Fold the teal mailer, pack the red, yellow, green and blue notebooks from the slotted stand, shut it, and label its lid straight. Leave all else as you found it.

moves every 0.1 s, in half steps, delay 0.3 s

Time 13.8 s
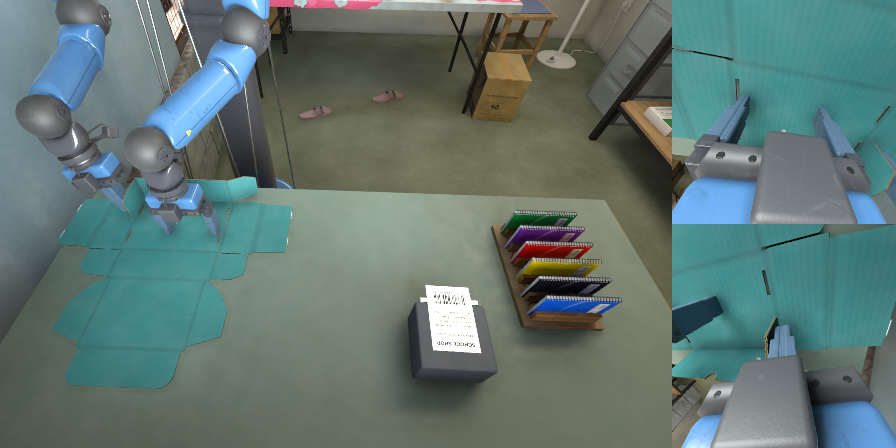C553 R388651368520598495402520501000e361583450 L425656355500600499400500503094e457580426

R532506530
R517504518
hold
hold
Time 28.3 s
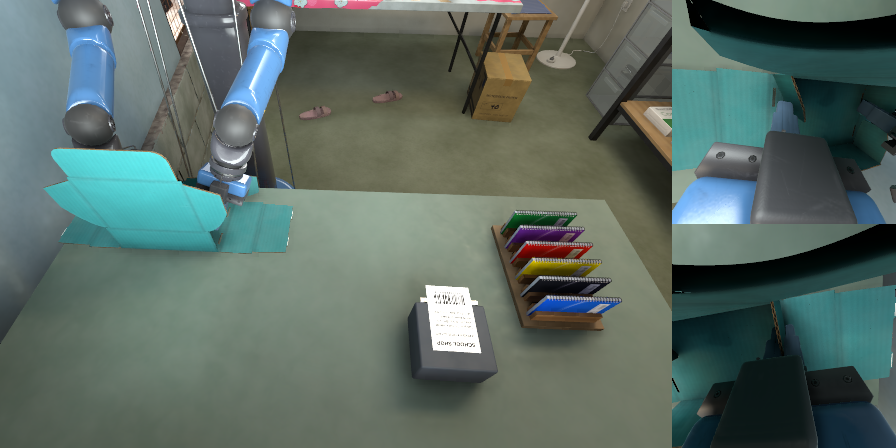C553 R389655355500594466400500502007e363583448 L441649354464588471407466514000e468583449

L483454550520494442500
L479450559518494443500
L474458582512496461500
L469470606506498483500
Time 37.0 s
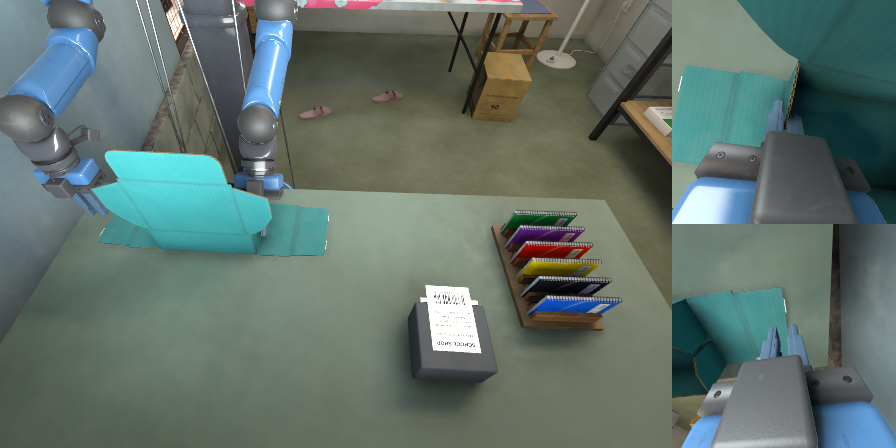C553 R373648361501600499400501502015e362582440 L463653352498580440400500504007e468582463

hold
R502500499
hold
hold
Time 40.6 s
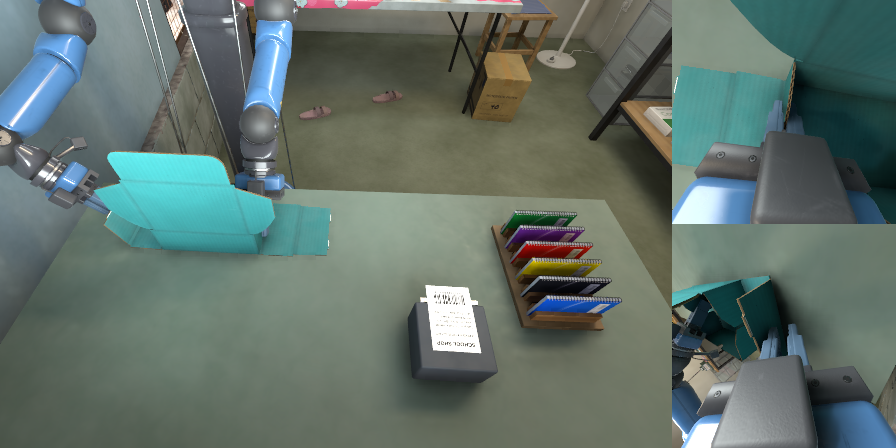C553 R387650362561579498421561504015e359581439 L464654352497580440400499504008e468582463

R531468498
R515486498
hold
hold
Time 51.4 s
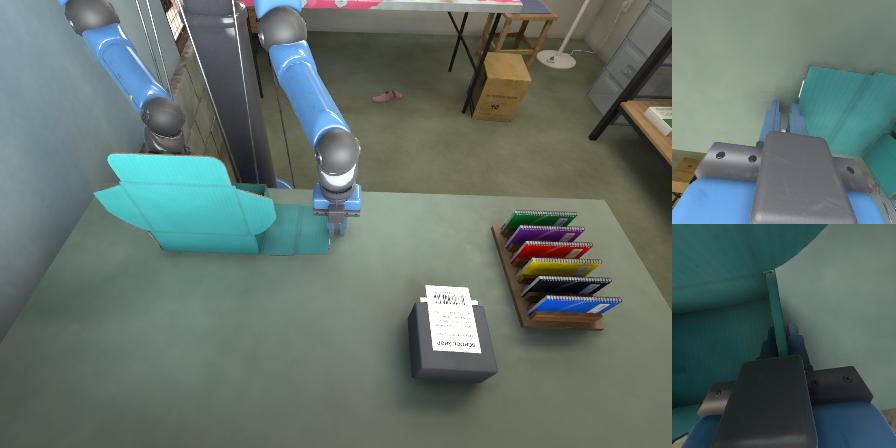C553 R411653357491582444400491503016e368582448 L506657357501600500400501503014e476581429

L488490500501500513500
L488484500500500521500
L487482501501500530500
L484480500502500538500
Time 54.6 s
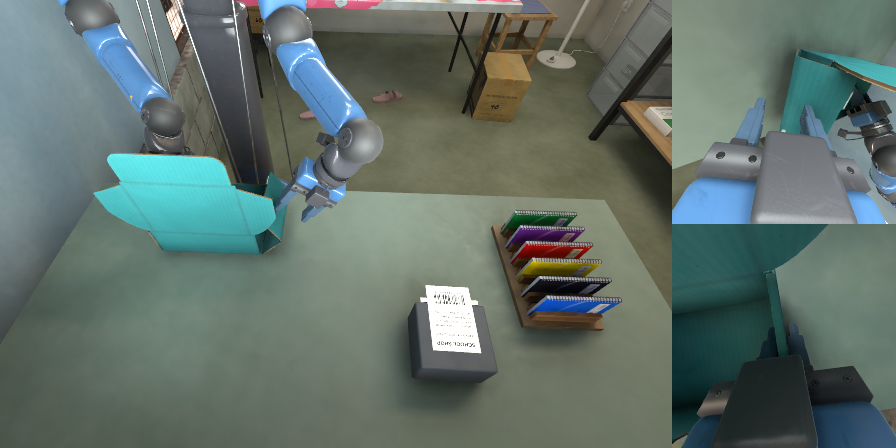C553 R411653357491582444400491503016e368582448 L481640358443582502418443503052e479580427

L440504500501500497500
L444506500499500491500
L460512498485498474500
L477518493468496456500
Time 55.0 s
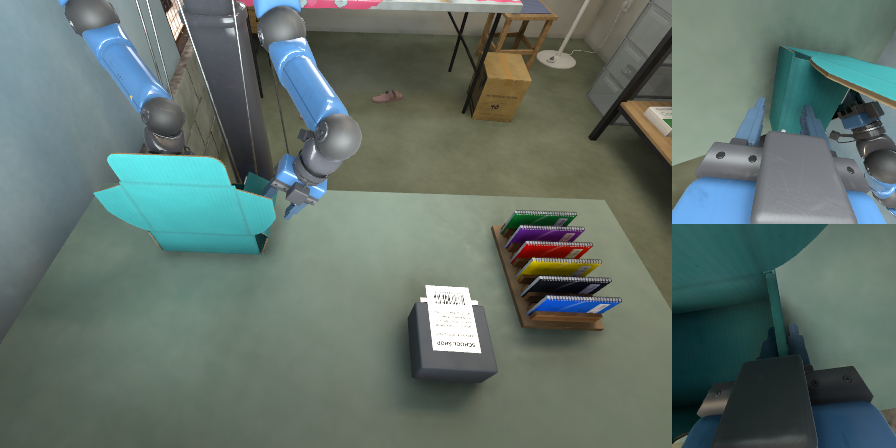C553 R411653357491582444400491503016e368582448 L470639358443582502418443503052e475581431

L489522490453490447500
L499522487442484444500
L512522484442484455500
L521524481446486471500
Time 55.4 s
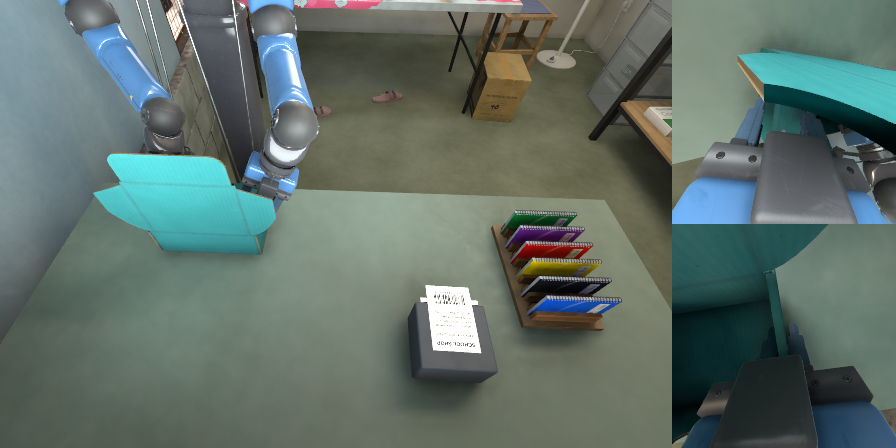C553 R411653357491582444400491503016e368582448 L461641358460591490408461507052e469583442

L523530484458490483500
L520536491472496491500
L513528495486498496500
hold
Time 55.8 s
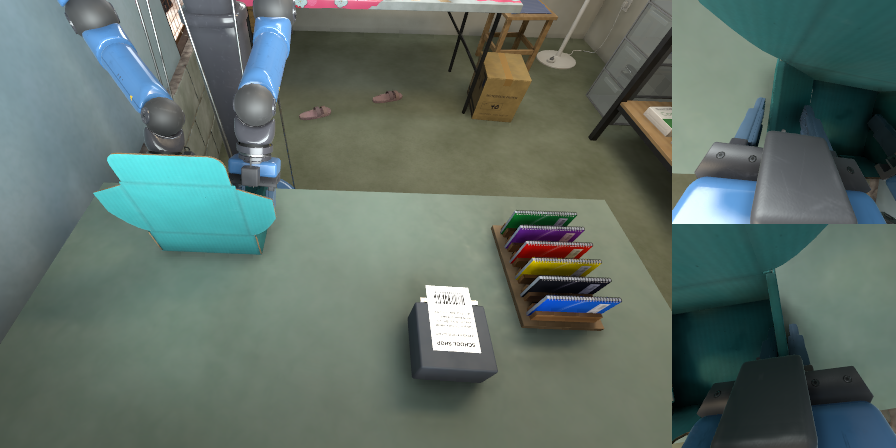C553 R411653357491582444400491503016e368582448 L462645355494586449400495505052e468582463

L503504498
hold
L503502498500500500460
L503502498500500500460
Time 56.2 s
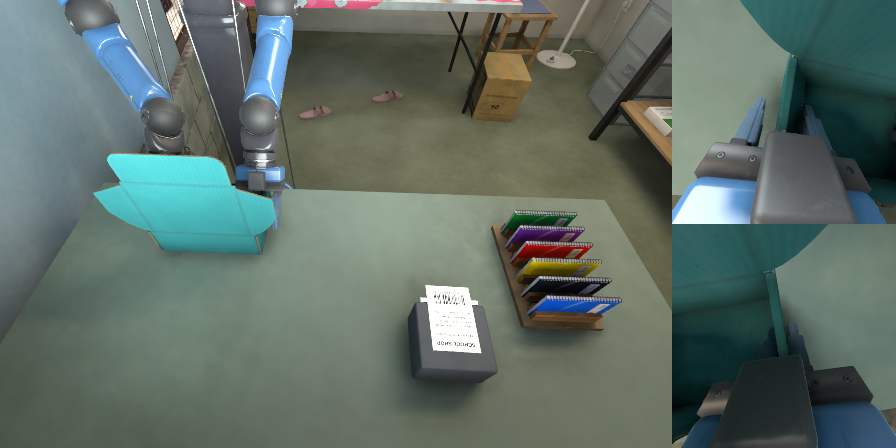C553 R411653357491582444400491503016e368582448 L464650354498579438400500503052e468581467

L503502498501500497460
hold
L501502497500500500500
L501502497500500500467
hold
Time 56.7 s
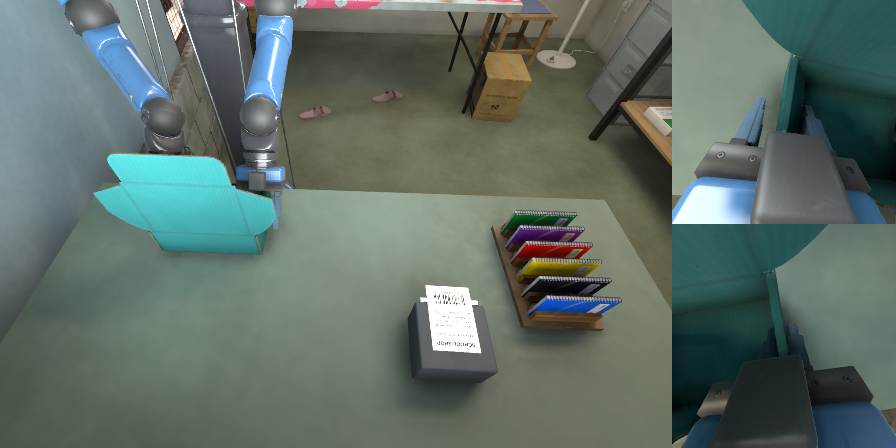C553 R411653357491582444400491503016e368582448 L465650354498579438400500503052e468581467

hold
hold
L504502500501500486500
L507498500502500476500
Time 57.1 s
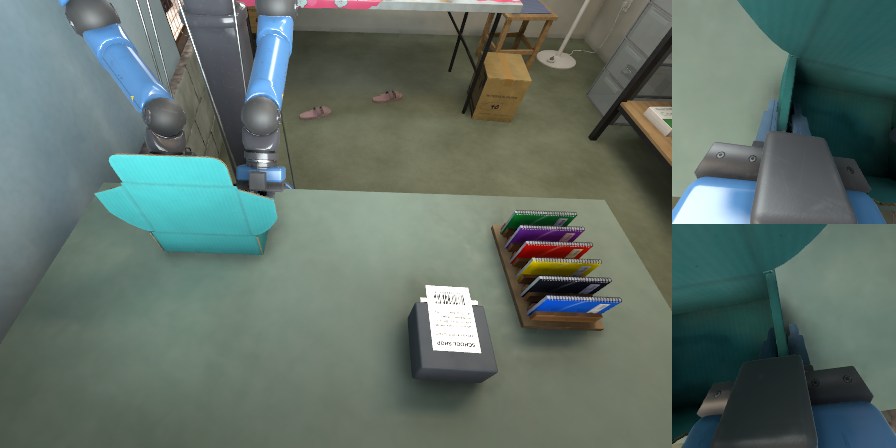C553 R412653356491582444400491503016e368582448 L465650354497579438400498503018e468581467

L507498500501498478492
hold
L502500499499498491504
hold
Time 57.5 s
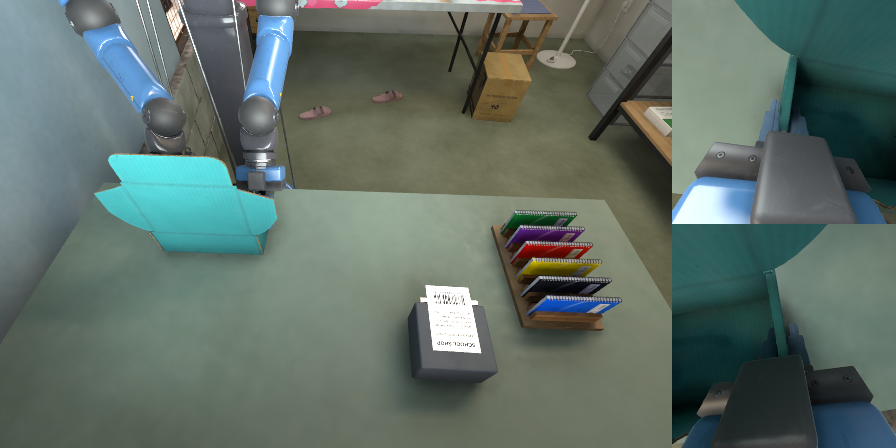C553 R412653356491582444400491503016e368582448 L465650354502579438400505504015e469581467

hold
hold
hold
hold
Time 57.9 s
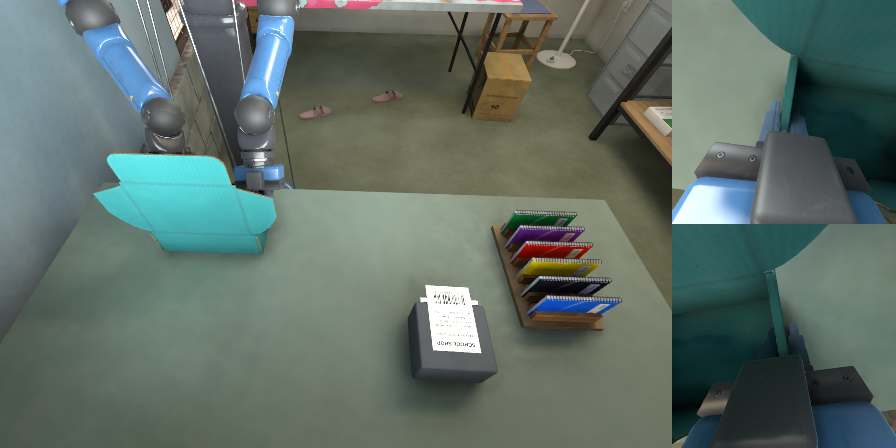C553 R412653357491582444400491503016e368582448 L466650354504578438400508503014e469581467

hold
L502516499501500495508
L504530500
L504536500
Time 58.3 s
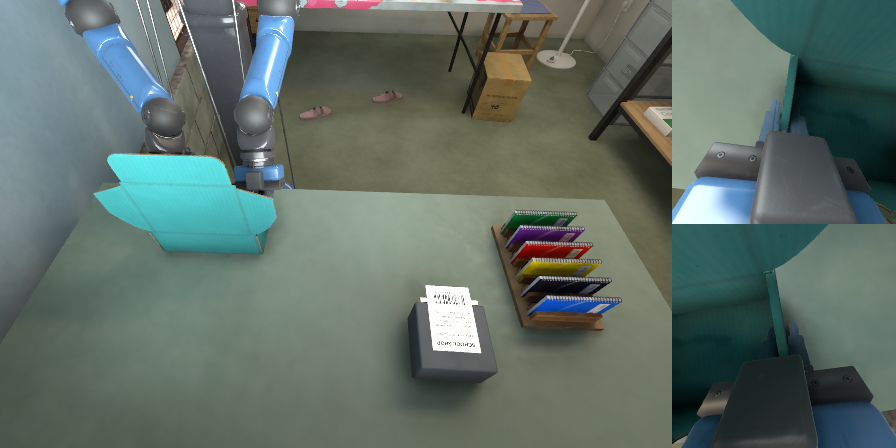C553 R412653357491582444400491503016e368582448 L466650354505578438400509503015e469581467

L507540500501500497505
L507538500
L507534500500500496500
L507534500
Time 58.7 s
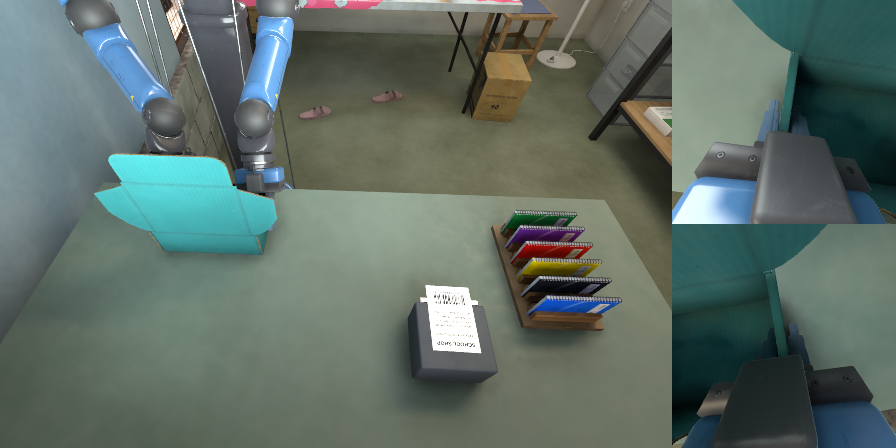C553 R412653357490582444400491504016e368582447 L466652354506578438401510503017e469581465

hold
hold
hold
R501502495500500500500 L501504495500500500500
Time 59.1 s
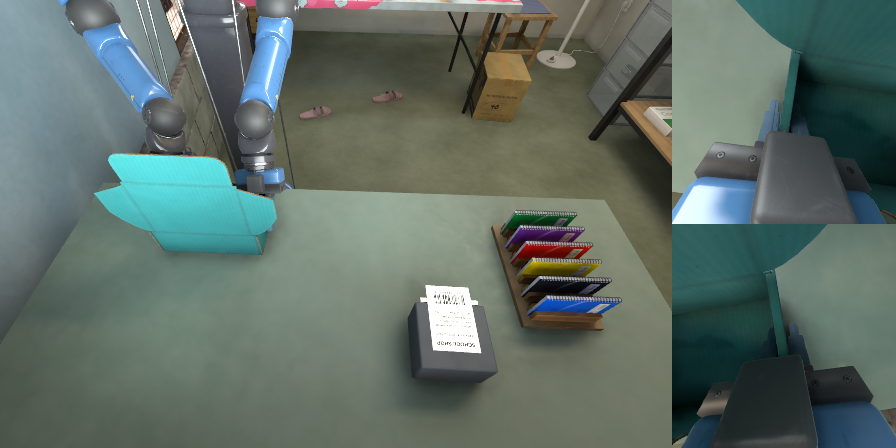C553 R412653357490582444400491504016e368582447 L466652354505579439400509503016e469582465

hold
hold
R499502498
hold
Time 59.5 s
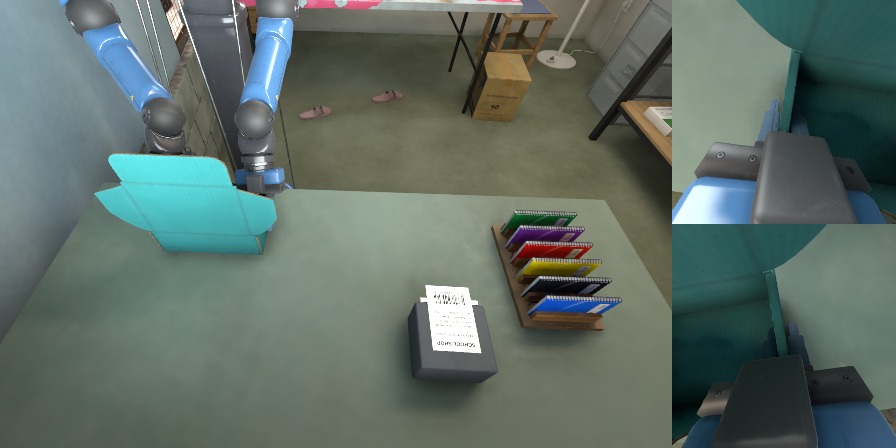C553 R412653357491583445400492504016e368582448 L466652354505580440400508503016e469582465

hold
R500500500500500500500 L500500500500500500500
hold
hold
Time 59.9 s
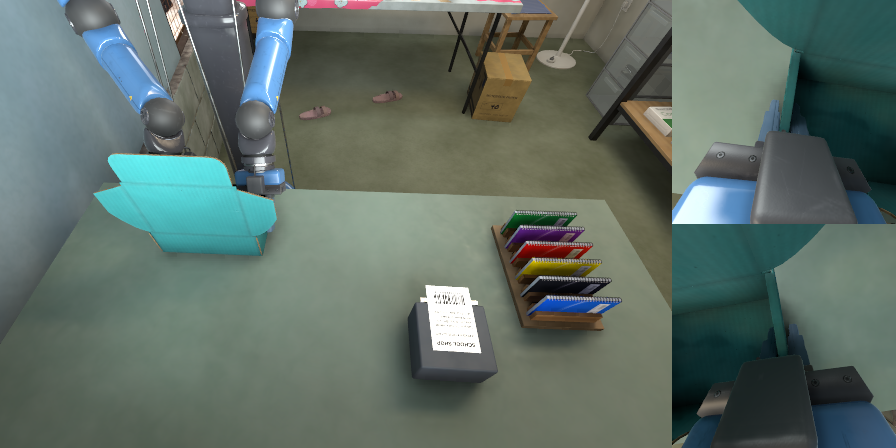C553 R412653356491583444400492504016e368582448 L466652354504580440400508503016e469582465

hold
R500500500499500503511 L502500499501500497511
hold
hold
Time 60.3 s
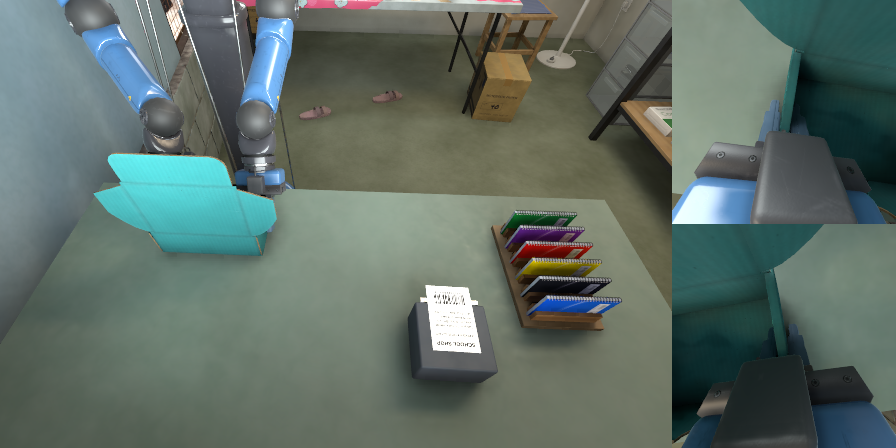C553 R412653356492583445400493504015e368582448 L466652353504580440400507503016e469582465

hold
L500502500499500498500
hold
R500502500
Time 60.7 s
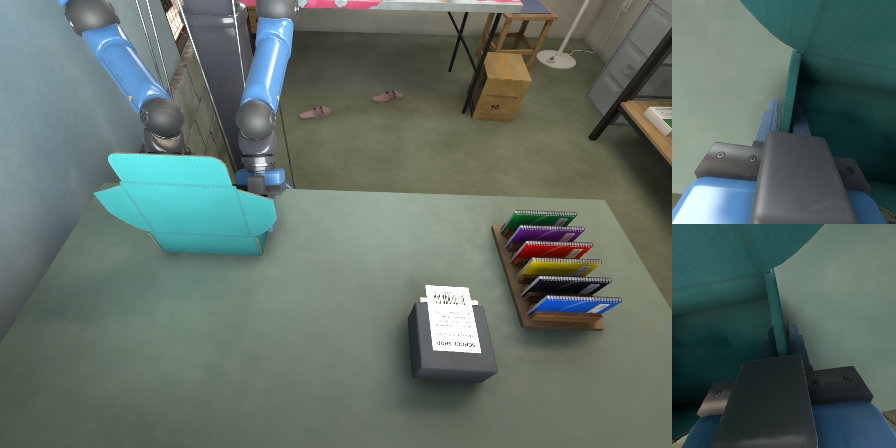C553 R412653356492583445400493504016e368582448 L466652353504580440400507503026e469582465

R500502500500500500500
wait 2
R492482510495498503500 L504490514492500491500
R486456524491498505500 L505474529490500487500
R491424540 L504440542493500492500
